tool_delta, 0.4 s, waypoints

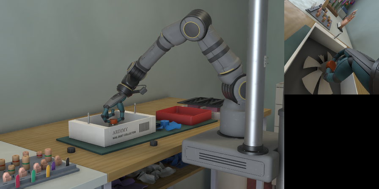R -110 330 1423, 1 100 0, -91 1 -41, 13, tips 15 22 91, 14 57 92, 5 38 53. Base. Camera 385, 0 15 99, 100 1 0

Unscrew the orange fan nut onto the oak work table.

R499502500499500439487t499522488i505479488m500500500 B500500500
